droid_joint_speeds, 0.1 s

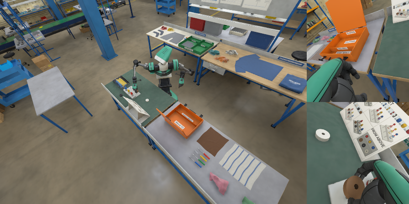R joints 86 128 -87 127 84 -41 13, 339 -506 88, 0 0 -100, 99 -16 0, 49, tips 15 15 124, 24 80 126, 7 79 125, -10 43 56, -22 41 51. L joints 32 59 -5 136 63 -85 38, 450 203 182, 6 -19 -98, -98 19 -9, 23, tips 15 -21 124, 15 -73 125, 6 -43 74, -10 -40 66, -21 -39 60. Torso joints 199. Base. Camera 1903 -119 1656, -63 -6 -78, 5 99 -12

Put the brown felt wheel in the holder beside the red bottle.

[-0.01, 0.07, -0.11, -0.09, 0.07, 0.11, -0.17, 0.64, 0.000, 0.000, 0.000, 0.000, 0.000, 0.000, 0.000, 0.000, 0.000, 0.000, 0.000, 0.000, 0.000, 0.000, 0.000, 0.00, 0.00, 0.00, -0.01, 0.00, 0.00, -0.01, 0.77, 0.000, 0.000, 0.000, 0.000, 0.000, 0.000, 0.000, 0.000, 0.000, 0.000, 0.000, 0.000, 0.000, 0.000, 0.000, 0.000, 0.000, 0.000, 0.00]
